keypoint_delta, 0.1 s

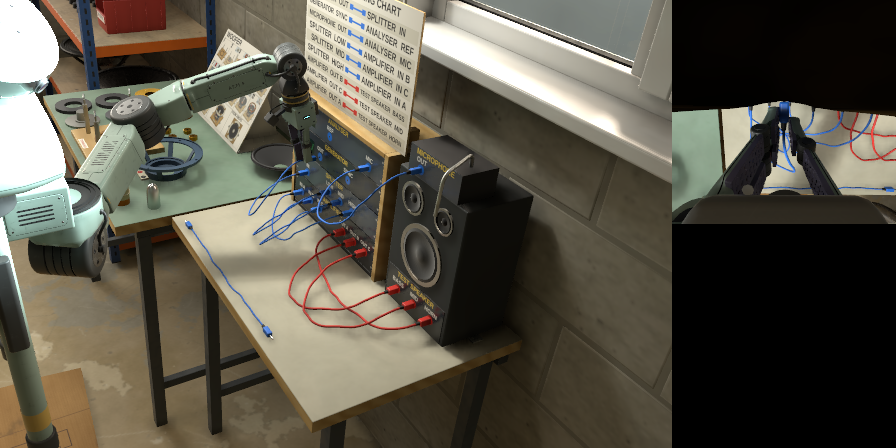R -27 741 1525, 18 98 10, 51 0 -86, 11. Base. Camera 954, 4 52 85, 100 -7 0

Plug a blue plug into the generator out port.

R510501505508500493497500512 B500500500
